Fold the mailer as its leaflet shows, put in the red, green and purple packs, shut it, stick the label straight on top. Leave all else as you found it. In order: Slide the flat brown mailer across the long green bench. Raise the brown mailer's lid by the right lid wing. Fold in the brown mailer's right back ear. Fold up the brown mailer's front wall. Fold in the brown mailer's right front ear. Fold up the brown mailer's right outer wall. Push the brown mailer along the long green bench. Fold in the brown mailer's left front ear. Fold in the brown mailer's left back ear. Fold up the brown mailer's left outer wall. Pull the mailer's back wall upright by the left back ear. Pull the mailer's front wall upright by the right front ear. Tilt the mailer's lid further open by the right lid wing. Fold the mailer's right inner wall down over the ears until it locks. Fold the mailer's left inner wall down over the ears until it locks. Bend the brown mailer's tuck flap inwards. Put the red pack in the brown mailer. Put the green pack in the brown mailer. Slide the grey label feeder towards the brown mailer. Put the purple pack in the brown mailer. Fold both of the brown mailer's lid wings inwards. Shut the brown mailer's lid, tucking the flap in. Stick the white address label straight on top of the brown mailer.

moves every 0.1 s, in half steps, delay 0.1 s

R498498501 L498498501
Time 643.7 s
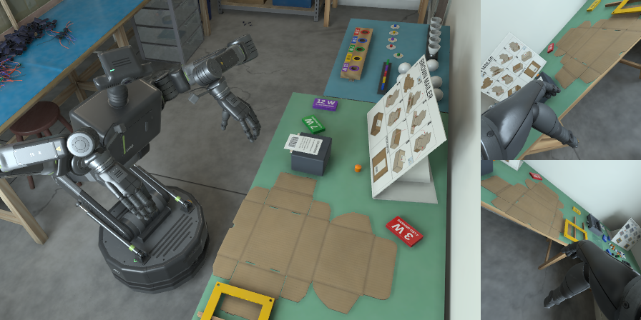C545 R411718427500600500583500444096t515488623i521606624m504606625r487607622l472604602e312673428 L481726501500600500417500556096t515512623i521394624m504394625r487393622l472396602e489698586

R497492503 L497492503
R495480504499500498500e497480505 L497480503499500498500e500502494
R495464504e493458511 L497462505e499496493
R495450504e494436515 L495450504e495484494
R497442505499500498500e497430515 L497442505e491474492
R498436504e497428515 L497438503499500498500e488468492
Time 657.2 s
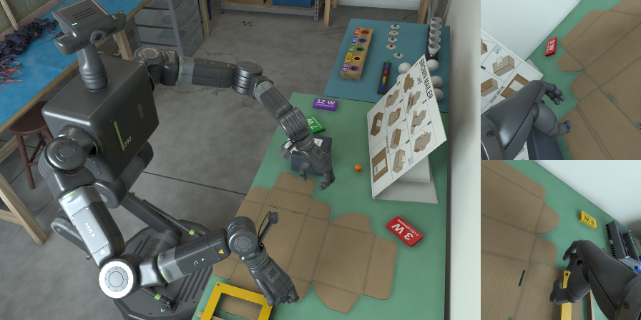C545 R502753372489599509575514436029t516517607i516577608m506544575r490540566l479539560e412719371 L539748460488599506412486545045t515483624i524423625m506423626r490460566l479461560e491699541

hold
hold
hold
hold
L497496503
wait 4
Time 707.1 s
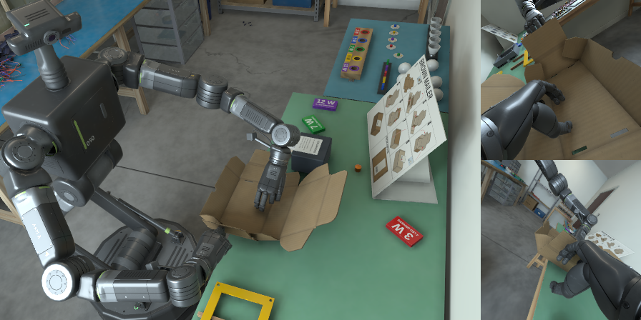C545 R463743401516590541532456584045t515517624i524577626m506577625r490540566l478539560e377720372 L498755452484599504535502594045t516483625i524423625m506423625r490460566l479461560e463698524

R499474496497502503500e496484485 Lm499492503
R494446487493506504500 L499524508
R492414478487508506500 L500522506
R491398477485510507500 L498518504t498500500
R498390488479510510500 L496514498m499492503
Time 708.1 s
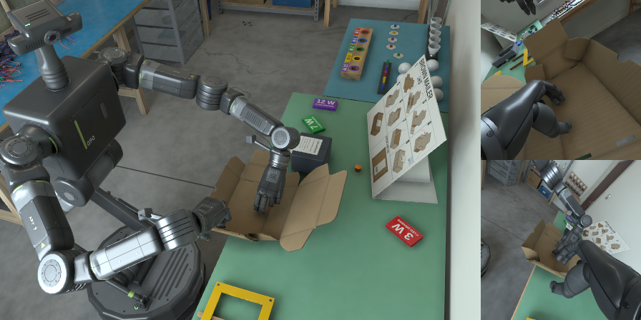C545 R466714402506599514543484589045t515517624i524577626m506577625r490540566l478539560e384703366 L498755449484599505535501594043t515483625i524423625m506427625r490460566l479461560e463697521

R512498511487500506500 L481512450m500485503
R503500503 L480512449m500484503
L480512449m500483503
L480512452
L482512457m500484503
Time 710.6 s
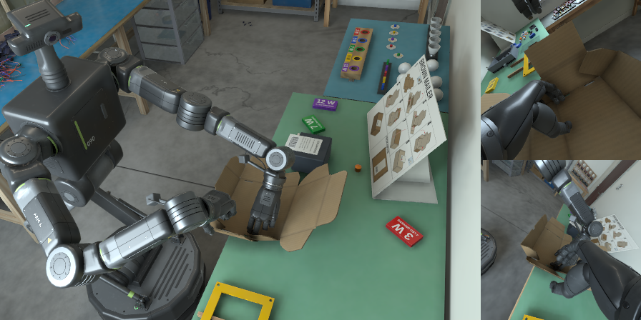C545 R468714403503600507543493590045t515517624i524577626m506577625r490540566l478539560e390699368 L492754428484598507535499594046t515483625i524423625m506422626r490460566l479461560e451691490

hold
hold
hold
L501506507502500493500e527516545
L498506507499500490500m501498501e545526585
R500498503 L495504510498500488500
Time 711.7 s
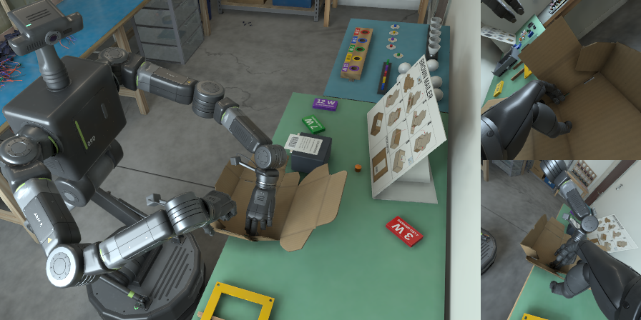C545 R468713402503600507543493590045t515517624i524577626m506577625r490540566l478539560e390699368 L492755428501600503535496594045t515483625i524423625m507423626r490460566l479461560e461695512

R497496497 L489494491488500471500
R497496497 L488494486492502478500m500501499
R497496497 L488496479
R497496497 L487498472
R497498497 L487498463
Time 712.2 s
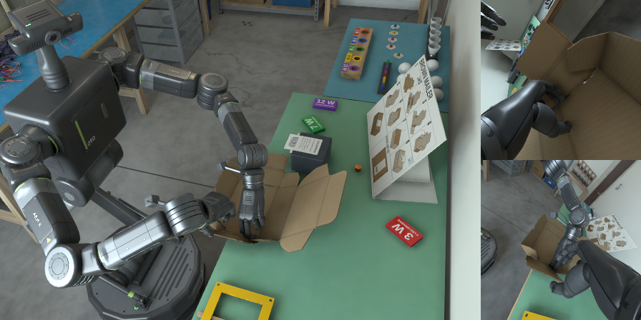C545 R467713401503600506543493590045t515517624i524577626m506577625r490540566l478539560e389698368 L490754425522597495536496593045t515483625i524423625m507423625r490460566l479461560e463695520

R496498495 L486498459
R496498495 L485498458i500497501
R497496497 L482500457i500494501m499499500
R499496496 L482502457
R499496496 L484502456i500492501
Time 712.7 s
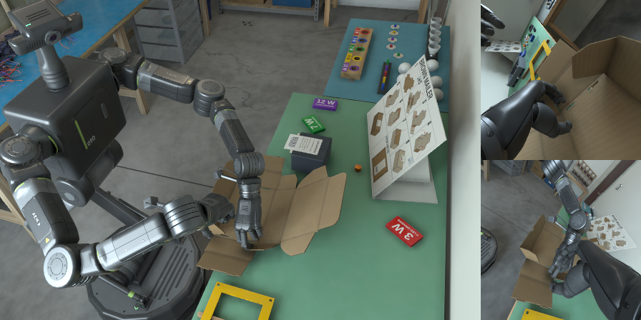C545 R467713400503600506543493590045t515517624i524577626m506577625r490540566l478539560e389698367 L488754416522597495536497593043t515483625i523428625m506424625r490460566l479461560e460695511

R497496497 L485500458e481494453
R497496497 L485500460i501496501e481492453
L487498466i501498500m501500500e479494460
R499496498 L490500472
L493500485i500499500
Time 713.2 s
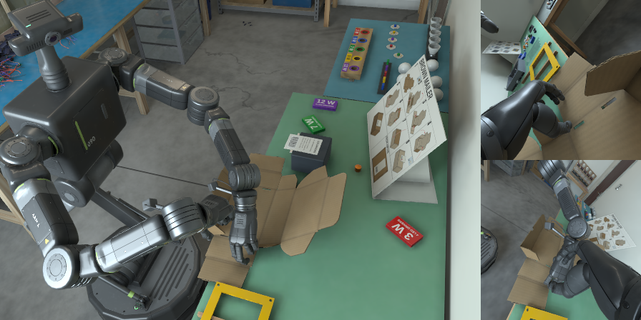C545 R467712398503600507543493590045t515517624i524577626m506577625r490540566l478539560e389698367 L484754405522597495536497593047t515483625i524421626m506423625r490460566l479461560e456695500

Li500499500
Li500499500
hold
hold
R486516493509502495500
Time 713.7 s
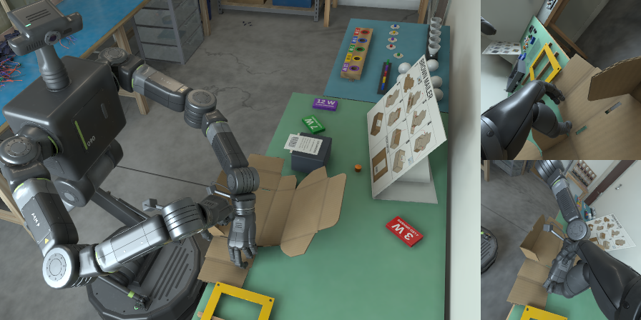C545 R467712398503600506543493590045t515517624i524577626m506577625r490540566l478539560e389698367 L484754403522597495536497593046t515483625i524423625m507423625r490460566l479461560e454695498

R475536482518504490500
R462562467527506485500
R458570462533506483500
R454578461536506480500e407562489
R454580461537506479500e411558497
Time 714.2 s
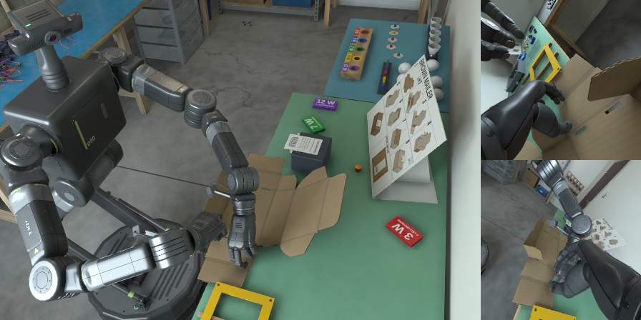C545 R461722393511597521545476586045t515517624i524577626m506577625r490540566l478539560e376707364 L483754403522597495536497593045t515483625i524423625m507423625r490460566l479461560e454695498

R457582465534506482500
R463582471530506485500
R477580485518504490500 Li501499500
R487576498510502494500
R499562511
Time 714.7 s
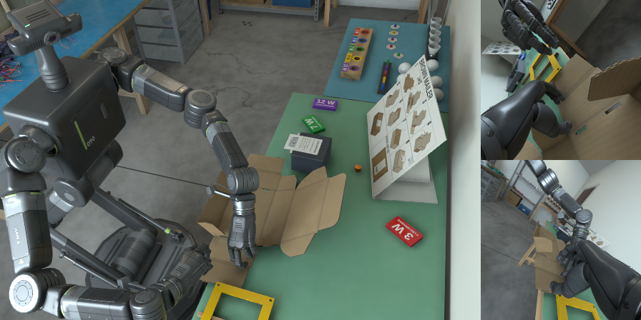C545 R453741386526586544543449574045t515517624i524577626m506577625r490540566l478539560e360720366 L483754403522597495536497593045t515483625i524423625m507423625r490460566l479461560e454695498

R503544519 L500498506
R506522526 L501498510
R506510529 L503498516
R508500528 L507498520i499501500
R507498523 L507500523
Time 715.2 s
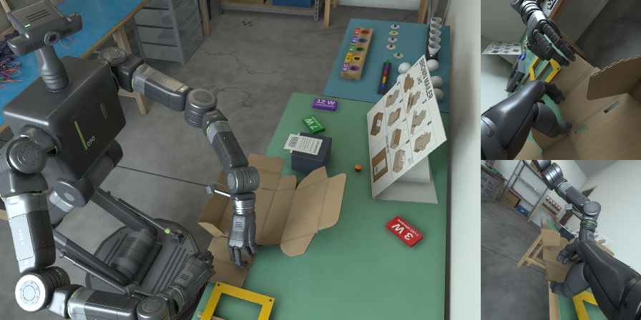C545 R454751390527585546543447573045t515517624i524577626m506577625r490540566l478539560e360724369 L484754404522597495536497593046t515483625i524421625m507423625r490460566l479461560e455695499

R506496519 L506500519
R503498513 L504500515i500503500
R501498507 Li500503500
hold
Li500503500
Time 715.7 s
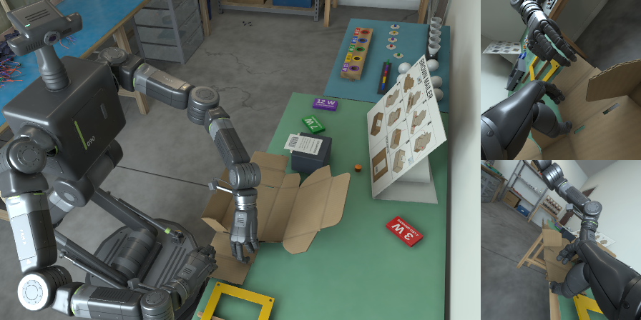C545 R455751393527585545543447573046t515516624i524577626m506577625r490540566l478539560e360725370 L485754407522597495536497593046t515483625i524422625m507423625r490460566l479461560e457695502

Li500503500
hold
hold
R497502497500502500500
R495508491 L498498504
R496518493500504500500 L499498508
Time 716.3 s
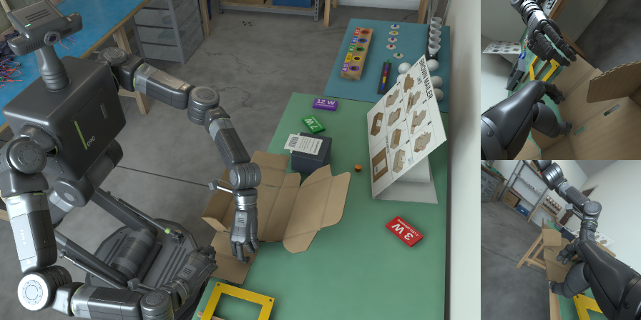C545 R455752393527585545543447573046t515516624i524577626m506577625r490540566l478539560e360725370 L485754407522597495536497593045t515483625i524423626m507423625r490460566l479461560e457695502

R500526500 L503498516
R506524516500502500500 L507498533
R510516531e504508507 L514498554
R510502536 L518498568
R509492532 L521498577i500502499e524498572
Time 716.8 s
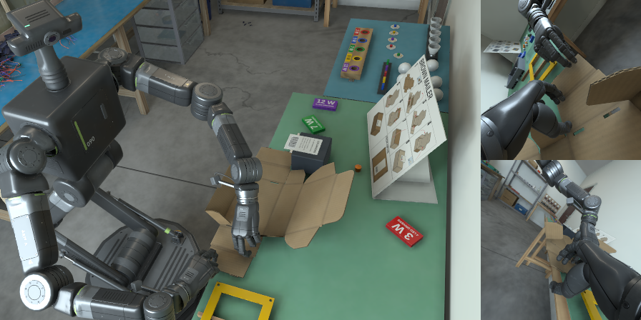C545 R456757395528585545545447572046t515516624i524577626m506577625r490540566l478539560e360727372 L487754414522597495536497593046t515483625i524423626m507423625r490460566l479461560e459696508

R506484519 L524500584501498502500e521496571
R505482512 L529508593504498505500i500516499
R504480507 L536510601507498515500i500528500
R504478507 L542508606509496523500i499540500
R504476507 L552500605513492531500i495545500
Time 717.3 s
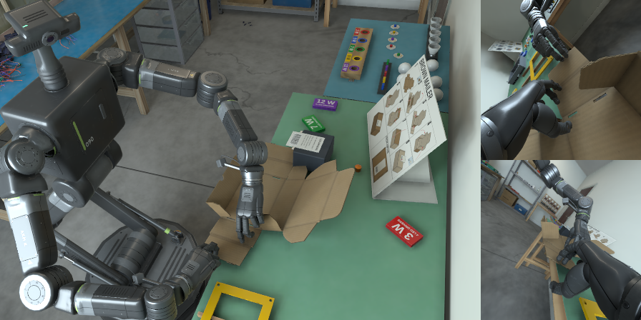C545 R457754398528585545545447572046t515516624i524577626m506577625r490540566l478539560e361727372 L490753429516598494536499593060t515483625i528394622m507423625r490460566l479461560e463696523

R502476506 L550500602514492535500i494550497
R504472507498500501500 L542506587513494531500i493550494
R506464510497500503500 L534516571511494525500i493548491
R511450522493500504500 L514520535506496516500i499502500
R513440528490500506500 L503524513504498507500i502480506
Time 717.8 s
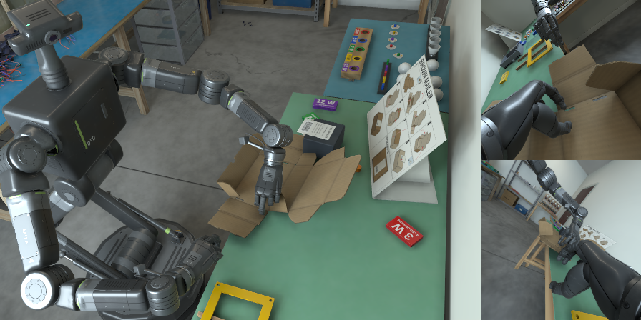C545 R459747400527586544545449573046t515516624i524577626m506577625r490540566l478539560e362725370 L498754449492600502530500595032t515483625i521449618m507423625r490460566l479461560e464697529

R518432537488500508500 L498522504i502476507
R524434547486500509500 L498524504i501485503l501501500
R529438556486500509500 Lm499499501
R532444562488500508500 Lm499499502
R530454566 Lt499498500
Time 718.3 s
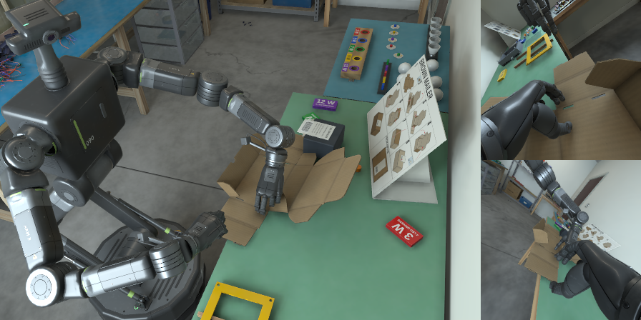C545 R463733410521591535548459578046t515516624i524577626m506577625r490540566l478539560e370719368 L499755449491600503530500595046t515485624i524424625m507424624r490460566l479461560e463697527

R530462569496500501500e545486509
R529472575498500501500 Lt499497500m499497502e499504498
R529478578
R528488576 Lt499496500m500497503
R527496572 Lm500496503l500499500
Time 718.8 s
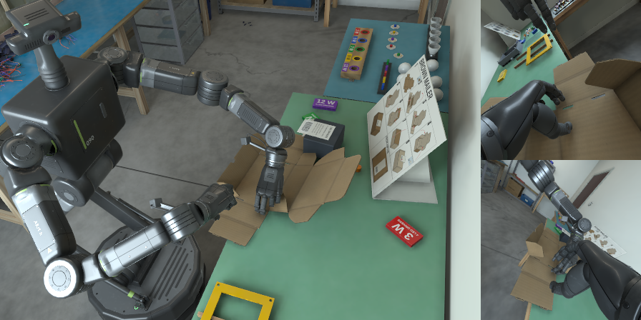C545 R470725426519593532549463579046t515516624i524577626m506577625r490540566l478539560e381716371 L498755449491600503530500595046t515485624i524423625m506425624r490460566l479461560e463697527

R520502551
R510502528 Lt499495500
R499500490
R488498461 Lm499495503
R478498434 Lt499495500
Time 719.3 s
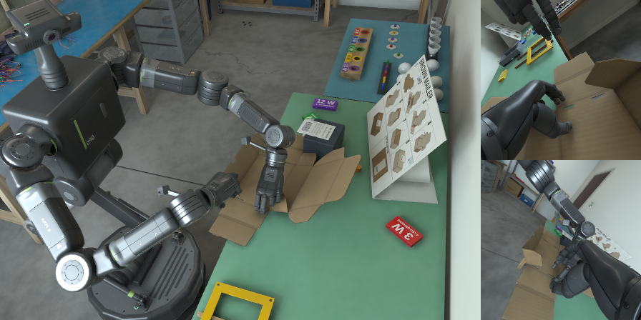C545 R472726433519593532549463579046t515516624i524577626m506577625r490540566l478539560e386717375 L499755449491600502530501595046t515484624i524423625m506424625r490460566l479460560e463697527

R474500425
R472508424502500499500 Ll500501499
R474516425503500497500
R475512430503500497500 Lm500494503
R477502436504500499500 Lt499494500
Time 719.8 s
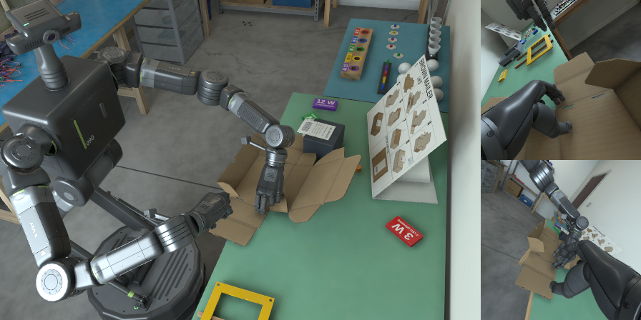C545 R467727418521592533549461578046t515516624i524577626m506577625r490540566l478539560e376716370 L499755449491600502530501595046t515484625i524423625m506424625r490460566l479461559e463697527

R484482450504500499500 Lt499494499
R490464467
R496464483 Ll500500501
Lm499493503
hold
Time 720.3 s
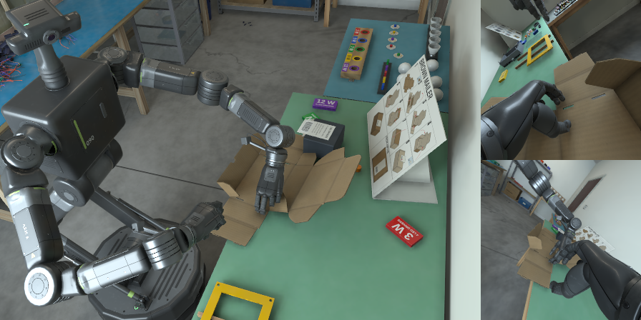C545 R462722407522591535548458577046t515516624i524577626m506577625r490540566l478539560e371714366 L499755449491600501530501595042t514481624i524423625m507425625r490460566l479461559e463697527

Lt500499500m499492503
L498524504
Lt500500501
Lm499491503l501499500
R506500500 Lt500501500
Lt501502500
Lt501503500m499491503
Lm499490503
Lt501503501
Lt501504501
L498522504m500489504
L498514504t502505501l500501500
L497504503t502506500
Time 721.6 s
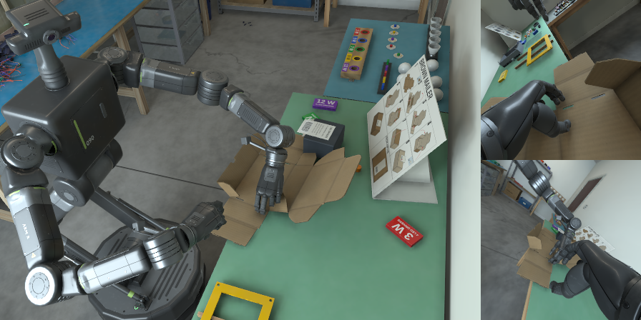C545 R463722407522591535548459577046t515516624i524577626m506577625r490540566l478539560e372714366 L498755449491600502530501595042t514480624i524423625m506424625r490460566l479460560e463697527

L497494503m500488503
L494484500t500501500
L493476498t499498500
L490468498m500499500
L490468501m500508498
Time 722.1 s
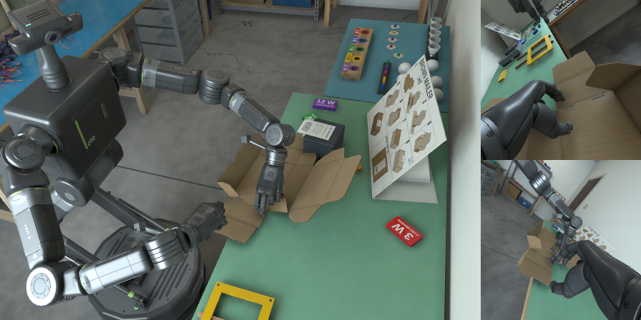C545 R464722407521591535548459577046t515516624i524577626m506577625r490540566l478539560e372714366 L498753449491600503530500595052t516485625i524423625m506413628r490460566l479461560e464696528

L489468499m500509497
L487470498m500508498
L486470496
L483472496
L483474496
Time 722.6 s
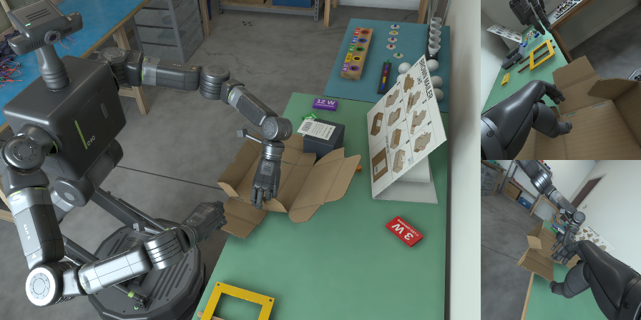C545 R463722407522591535548459577046t515516624i524577626m506577625r490540566l478539560e372714366 L496747448491600503530500595046t515484625i524423625m506422626r490460566l479461560e465693531

L483476496
L487482498
hold
hold
L498498501
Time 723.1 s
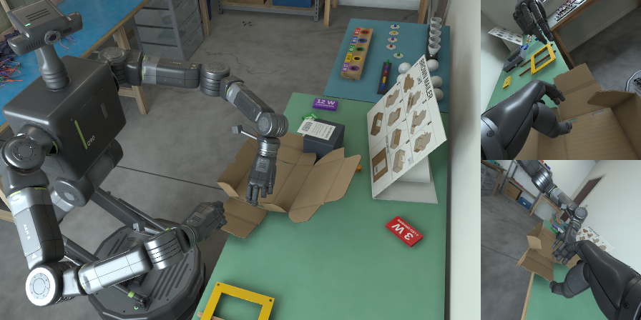C545 R463722407522591535548459577046t515516624i524577626m506577625r490540566l478539560e372714366 L493742447491600503530500595046t515484625i524423625m506423626r490460566l479461560e465691532

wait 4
L498498504
hold
hold
hold
R498504510502502499500 L491488508e503490510
R494512518503504497500 L485480516
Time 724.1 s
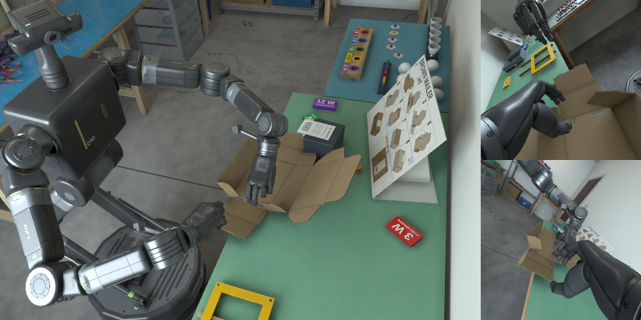C545 R463722407522591535548459577046t515516624i524577626m506577625r490540566l478539560e372714366 L493741447491600503530500595046t515484625i524423625m506423626r490460566l479461560e465691532

R492520528505506496500 L487472532
R492522531505508496500e479518502 L495474546
R492526533505508496500e477518504 L516482562
R493528535505508496500 L533498577500502500500
R493528535506508495500 L551516582501506502500
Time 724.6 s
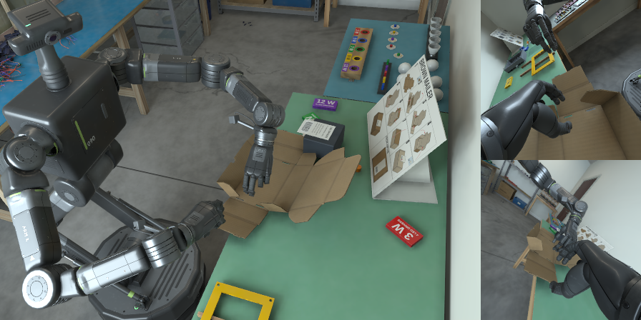C545 R462727412526589537551455573046t515516624i524577626m506577625r490540566l478539560e367718367 L492737455491600503530500595046t515484625i524423625m506423626r490460566l479461560e466689541

R493528535506508495500 L557532583501510502500
R490528535506508495500 L561548575500514500500
R490528535506508495500 L561560569500516500500
R493526532505508496500 L553562557500518500500
R494522526505506496500 L543558545500514500500
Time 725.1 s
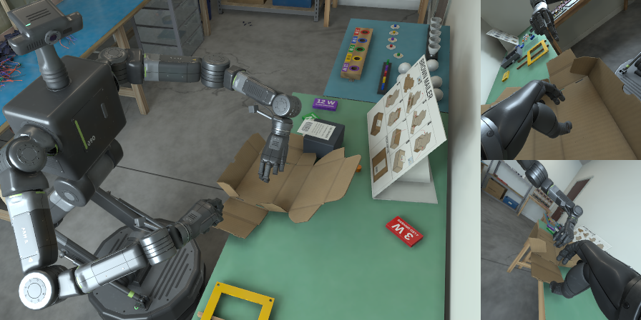C545 R461734420531586539554450568046t515516624i524577626m506577625r490540566l478539560e362724369 L505745473491599504538500593046t515484625i524423625m506423626r490460566l479461560e465692543

R494516521503504497500 L526550528500510500500
R495510512 L513540515
R497502505502502499500 L502530506502502499500
L498524504
L498524504
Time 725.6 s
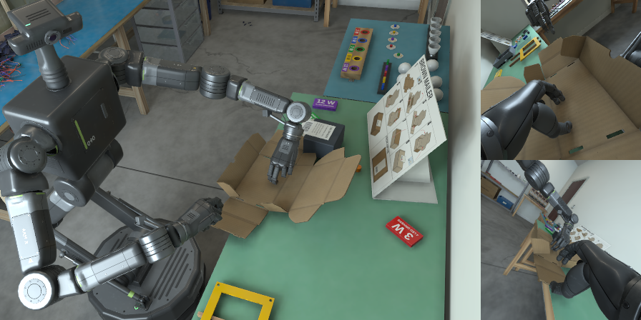C545 R460738424534585540555447565046t515516624i524577626m506577625r490540566l478539560e359727371 L512755479490599504545501589046t515484624i524423625m507423625r490460566l479461560e465695533

hold
Lt499498500m500499501
hold
Lt499498500m499498502
R503510503
R505528503
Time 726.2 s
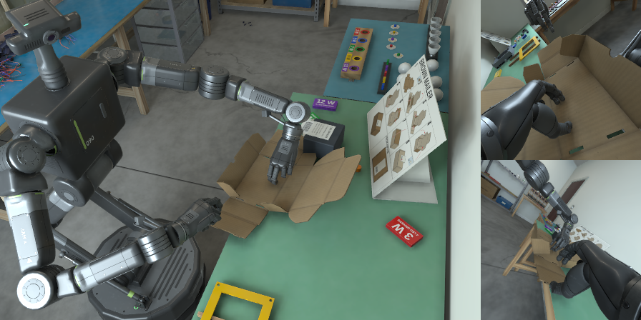C545 R460738424535584541555447564046t515516624i524577626m506577625r490540566l478539560e359727371 L512755479492600504545500589046t516484624i524423625m507424624r490460566l479461560e464695533

R508546506498500501500 Lt499498500
R511556509
R516550518
R522532529 Lt498497500m499498503
R527502538498500501500
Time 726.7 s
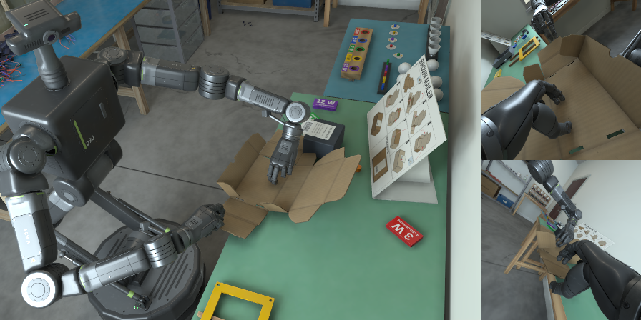C545 R461746425534585540555447565046t515516624i524577626m506577625r490540566l478539560e359731375 L512755479492600504545500589046t516484624i524423625m507424624r490460566l479461560e464695533

R526478541495500504500
R528456539492500506500 Lm499497503
R525442539491500508500
R528434542489500509500
R532436547488500510500 Lt498496500
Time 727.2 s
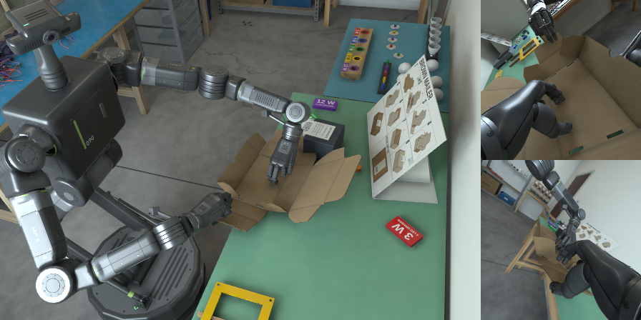C545 R466742434532588537557452567047t515515624i524577626m506577625r490540566l478539560e369729376 L511755479491600503545501589046t515484624i524423625m506424625r490460566l479461560e464695533

R537442553488500510500t500502500 Lm499496503
R538450557491500508500t500502500
R538456560494500505500t500502500 Lt498496500
R539464564495500504500 Lt498496500m499496503
R540472569t500502500
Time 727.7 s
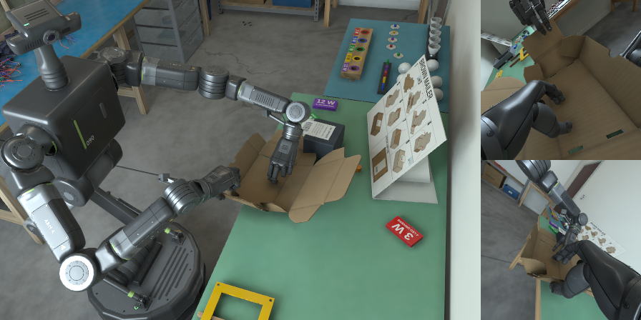C545 R474729446525592529560461570046t515516624i524577626m506577625r490540566l478539560e386722380 L512755479491600503545501589045t515484625i524423625m506423625r490460566l479461560e464695533

R541482570
R538490567
R536496564
R527502548 Lm499496502
hold
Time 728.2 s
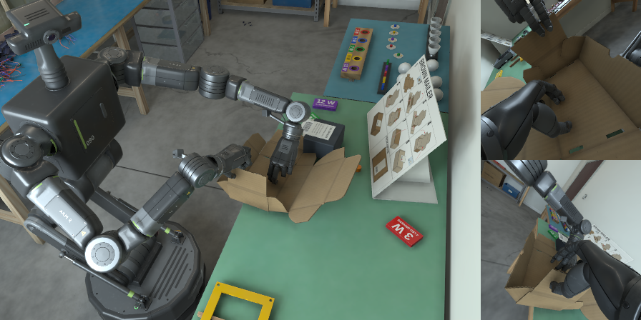C545 R482725462524593528560463571045t515517625i524577626m506577625r490540566l478539560e399720390 L512755479491600503545501589045t515483625i524423625m506423625r490460566l479461560e464695533

R499500493 Lt497496499
R483500465t501503499 Lt497497499
R472502442
R466504432
R463508429502500499500
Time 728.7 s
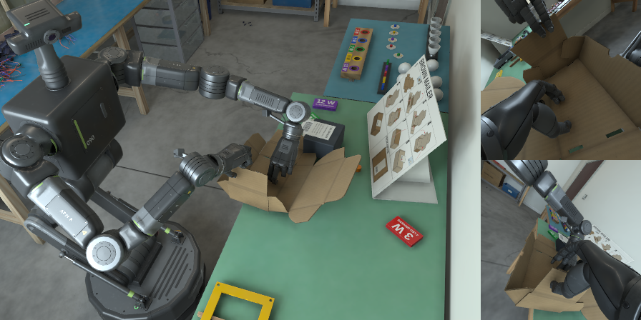C545 R481726460525593528560463571044t515518624i524577626m506577625r490540566l478539560e397720389 L512755479491600503545501589044t514482624i524423625m506423625r490460566l479461560e464695533

R462516430 Lt498498500
R466516435504500499500t500499500
R471506441506500498500e447500459 Lt499499500
R476488453e462492464
R483468465
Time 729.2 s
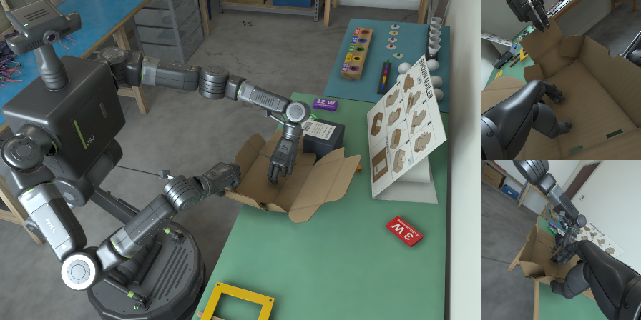C545 R473728445526592530560460570044t515518624i524577626m506577625r490540566l478539560e384722379 L512755479491600503545501589044t514482624i524423625m506423625r490460566l479461560e464695533

R492464481
R498476491500500500500 Lm499496503
Lt499499500
hold
R503500500
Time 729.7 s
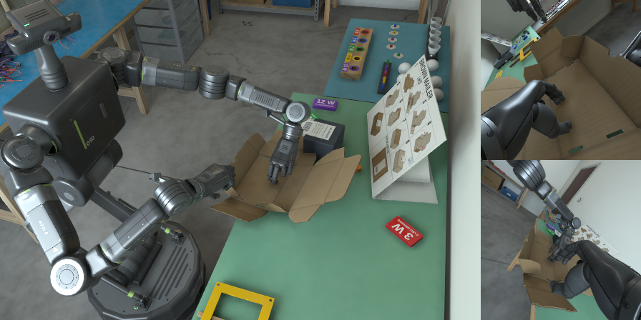C545 R470722440527591531559459569045t515517624i524577626m506577625r490540566l478539560e382720375 L512755479491600503545501589045t514483624i524423625m506423625r490460566l479461560e465695533

Lm499495503
R502504493500498500500 Lt500499500
R497514471500492500500
R489526444500486500500 Lt500499501
R481540419503480500500
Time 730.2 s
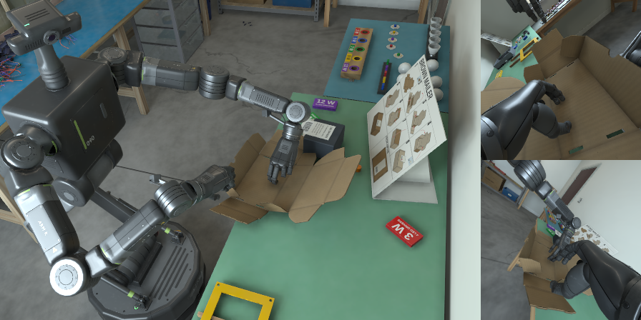C545 R470723438527591532558459570045t515517624i524577626m506577625r490540566l478539560e381720374 L512755479491600503545501589045t515483624i524423625m506424625r490460566l479461560e465695533

R475548406503478500500
R471552401503482500500
R471554410500486500500 Lm498494503
R474560433 Lt500500499
R483564462
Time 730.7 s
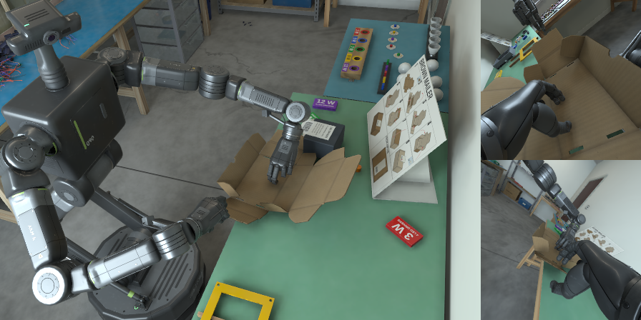C545 R463734417522590537547457577045t515517624i524577626m506577625r490540566l478539560e371721370 L512755479491600503545501589044t515483625i524423625m506424625r490460566l479461560e465695533

R500560497
R518548527 Lt501500500m499493503
R531528552
R537512568
R542500574
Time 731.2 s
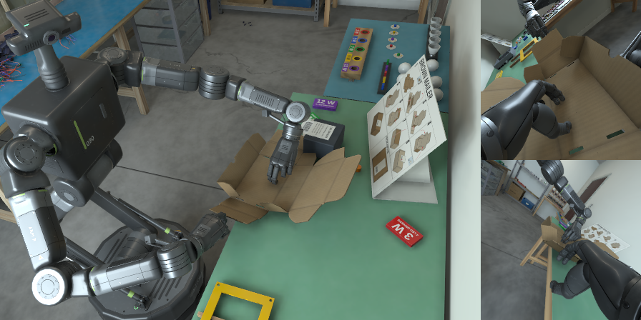C545 R463746417521591537546457578045t515517624i524577626m506577625r490540566l478539560e370725373 L511755479491600503545502589045t514483624i524423625m506424625r490460566l479461560e465696533

R543500576t500499501 Lm499492503
R543498576500500500500 Lt501500501
R541498573500498500500
R539496571e548498532
R539498564502496499500e546496532
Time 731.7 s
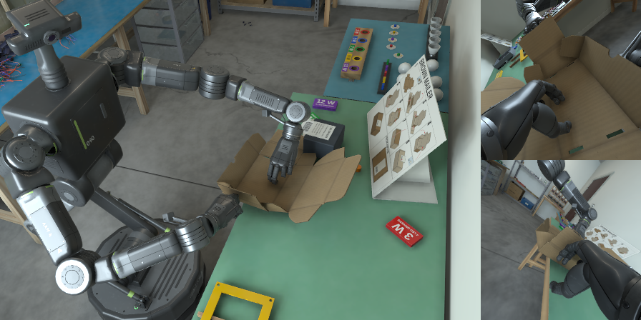C545 R473746435521591537546458578045t515516625i524577626m506577625r490540566l478539560e381727381 L512755479491600503545501589044t515483624i524423625m506423625r490460566l479461560e465695533

R535498557500496500500
R530498551498496501500m500501501 Lt501501500m499492503
R526500543496498501500
R521504537494498502500
R519506531494500502500m500504501 Lt501502500
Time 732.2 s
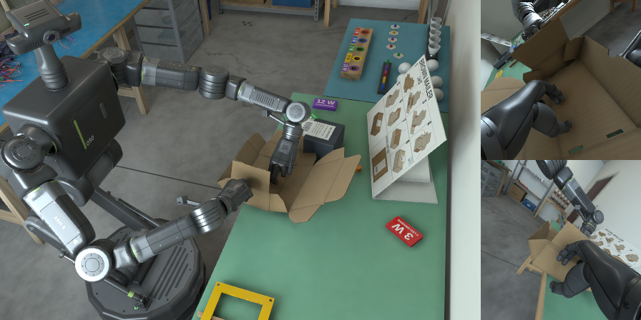C545 R480746448520591537543458580044t515516625i524577626m506574625r490540566l478539560e391726388 L512755479491600503545501589044t515482625i524423625m506423625r490460566l479461560e464695533

R515506527495500504500
R512506521497500503500m500505501 Lt502502500
Ri500503500m500505500
R500502497500500500500
R491498484503500497500i500505500m500507501
